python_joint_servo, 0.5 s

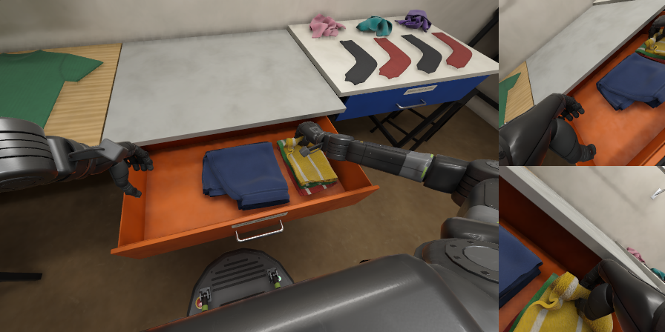R joints 48 67 -72 99 3 -26 78, 546 -350 72, 34 4 -94, 94 8 34, 4, tips 10 32 124, 22 49 125, 3 52 128, -13 48 122, -27 49 109. L joints 119 62 -111 138 70 -64 73, 376 167 264, -17 -9 -98, -97 19 15, 61, tips 15 -9 124, 21 -85 125, 4 -85 125, -12 -85 121, -28 -87 109. Torso joints 213. Base. Head -14 52. Camera 124 -19 652, 50 -15 -85, -24 -97 3
right.servo_j([0.836, 1.168, -1.254, 1.720, 0.056, -0.457, 1.365])
right.gripper.move(0.004)
right.move_thumb(0.010, 0.032, 0.124)
right.move_index(0.022, 0.049, 0.125)
right.move_middle(0.003, 0.052, 0.128)
right.move_ring(-0.013, 0.048, 0.122)
right.move_little(-0.027, 0.049, 0.109)
left.servo_j([2.075, 1.075, -1.945, 2.407, 1.227, -1.117, 1.278])
left.gripper.move(0.061)
left.move_thumb(0.015, -0.009, 0.124)
left.move_index(0.021, -0.085, 0.125)
left.move_middle(0.004, -0.085, 0.125)
left.move_ring(-0.012, -0.085, 0.121)
left.move_little(-0.028, -0.087, 0.109)
torso.move(0.213)
base.move(0.000, 0.000, 0.000)
head.move(-0.248, 0.899)

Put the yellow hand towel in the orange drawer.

right.servo_j([0.801, 1.157, -1.218, 1.747, -0.007, -0.534, 1.437])
right.gripper.move(0.063)
right.move_thumb(0.016, 0.007, 0.124)
right.move_index(0.020, 0.084, 0.125)
right.move_middle(0.004, 0.085, 0.125)
right.move_ring(-0.013, 0.084, 0.122)
right.move_little(-0.028, 0.085, 0.110)
left.gripper.move(0.060)
left.move_little(-0.027, -0.087, 0.109)
